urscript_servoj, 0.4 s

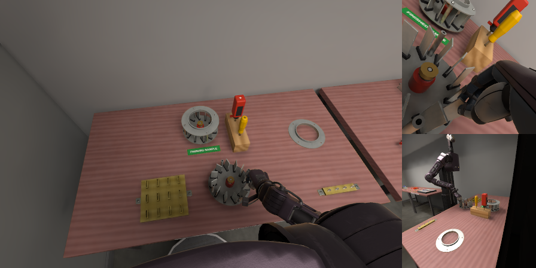R joints -26 43 -22 111 -12 -43 67, 306 -258 91, 6 2 -100, 98 -20 6, 0, tips 12 34 104, 20 45 105, 5 44 105, -9 36 47, -18 35 43. Torso joints 909. Base. Head -14 56. Camera 117 -19 798, 54 -13 -83, -23 -97 0
servoj([-0.4531, 0.7585, -0.3774, 1.9365, -0.2168, -0.7570, 1.1654])
rq_move(255)
set_thumb([0.012, 0.034, 0.104])
set_index([0.020, 0.045, 0.105])
set_middle([0.005, 0.044, 0.105])
set_ring([-0.009, 0.036, 0.047])
set_little([-0.018, 0.035, 0.043])
set_torso([0.909])
set_base([0.000, 0.000, 0.0000])
set_head([-0.2360, 0.9860])

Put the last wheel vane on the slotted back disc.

servoj([-0.4622, 0.7236, -0.3932, 1.9231, -0.3247, -0.7435, 1.1496])
rq_move(254)
set_thumb([0.011, 0.046, 0.100])
set_index([0.018, 0.039, 0.102])
set_middle([0.005, 0.037, 0.101])
set_base([0.000, 0.000, -0.0001])
